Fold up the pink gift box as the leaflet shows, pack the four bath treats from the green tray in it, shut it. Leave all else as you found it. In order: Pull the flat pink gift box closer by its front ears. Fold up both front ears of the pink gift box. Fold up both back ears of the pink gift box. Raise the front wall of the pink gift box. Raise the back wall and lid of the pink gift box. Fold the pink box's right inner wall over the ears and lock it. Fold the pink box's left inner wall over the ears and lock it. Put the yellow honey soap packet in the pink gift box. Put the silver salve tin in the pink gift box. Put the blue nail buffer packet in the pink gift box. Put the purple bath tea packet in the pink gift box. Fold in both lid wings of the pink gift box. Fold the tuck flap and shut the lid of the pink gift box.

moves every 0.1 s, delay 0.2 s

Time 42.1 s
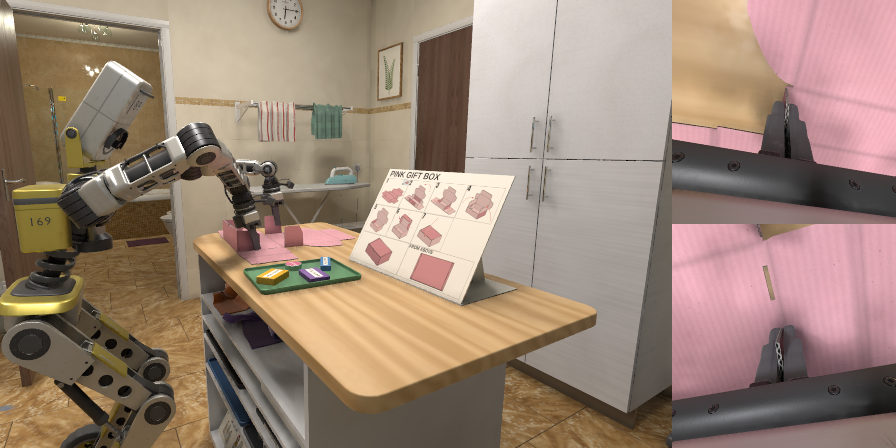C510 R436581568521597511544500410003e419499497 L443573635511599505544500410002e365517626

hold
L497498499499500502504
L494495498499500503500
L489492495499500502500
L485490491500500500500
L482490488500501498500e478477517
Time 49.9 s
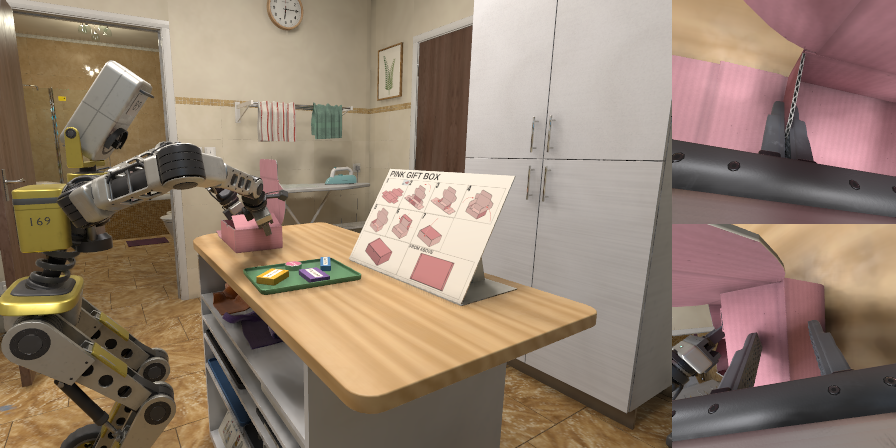C510 R442564572506569572547562437051e420508466 L421578624547585524544500410002e338505647

R501518505481505491500e498489536
R502517502481504491493e499495534
R504515498481504491500e497495533
R506511496482504492476e496495530
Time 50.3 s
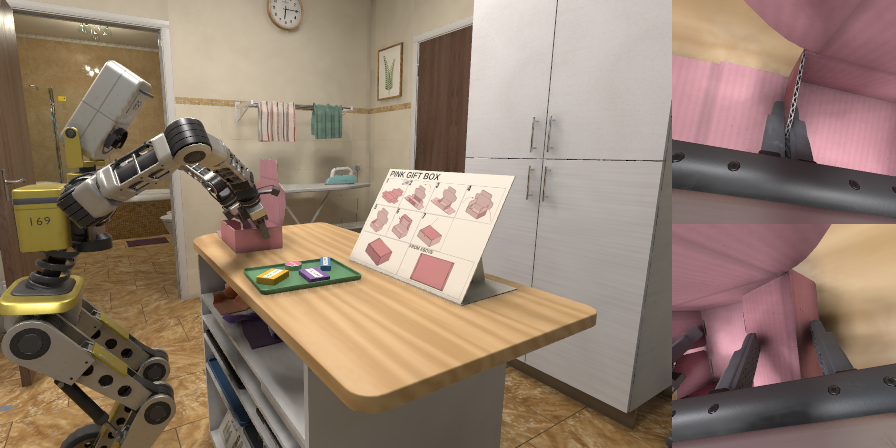C510 R441569576520584550549536420054e418497482 L421578624548585524544500410002e338505647

R506507496485504493500e496497523
R502503500490502496490e496497518
R503502499493501497490 L501511501
R502501499495501497490
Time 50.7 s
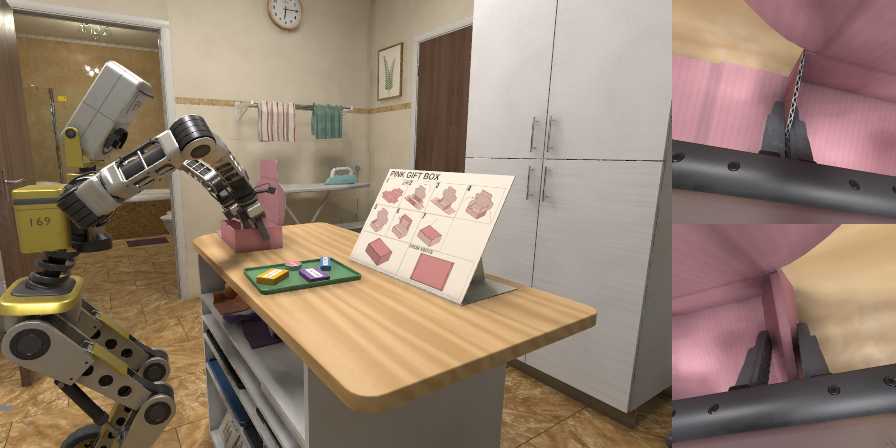C510 R442573574533591525546508412028e417495494 L421578624547585524545500410002e338505647

R502501499496501498490
R502502499497500499490
hold
hold
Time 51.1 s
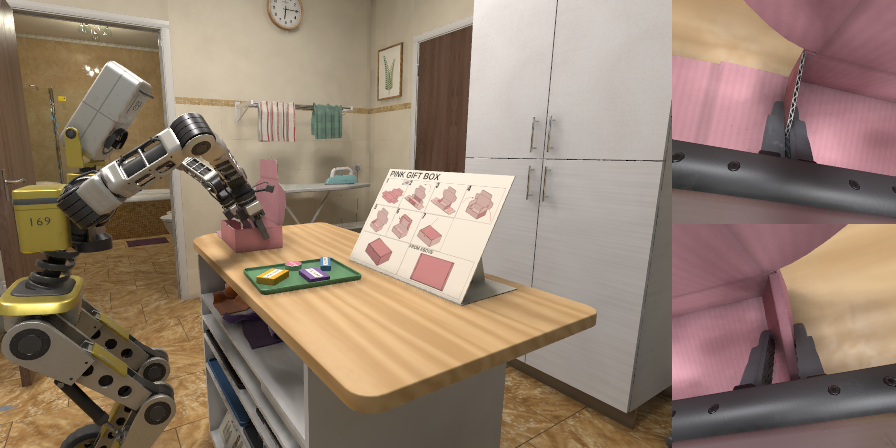C510 R442573573537591518545500411022e415493498 L421578624548585523544500410002e338506647

hold
R502502499498500499529
hold
hold
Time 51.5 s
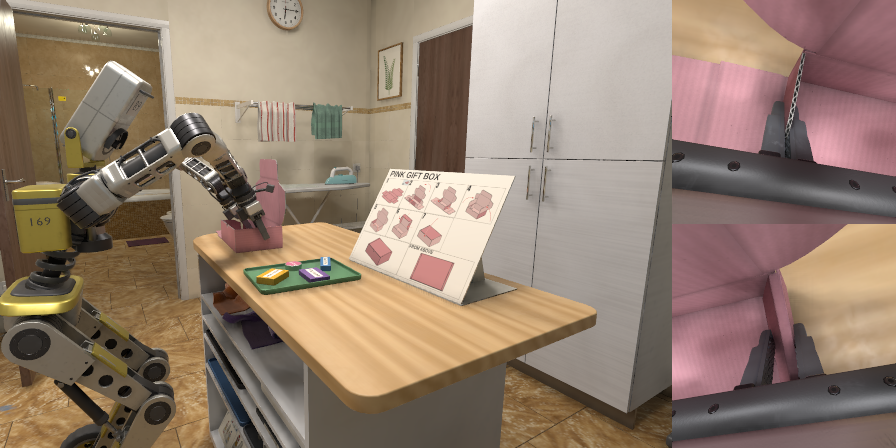C510 R442573573536591519545500411022e415493498 L421578624548585524544500410002e338506647

hold
R500504503
R498509508500499501500
R497514509501499501500
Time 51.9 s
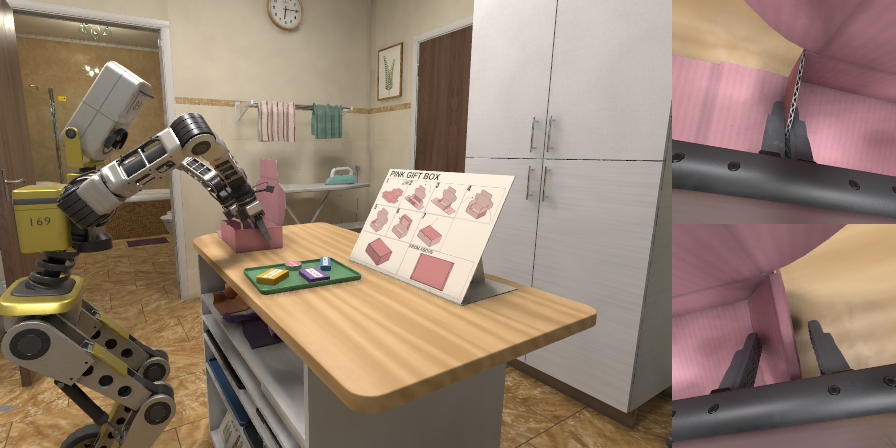C510 R443573573537591517545499410051e415493498 L421578624547585524544500410002e338505647

R499515505e508514503
R500513501500500500484e509514499
R502507499
R502502498500500500466
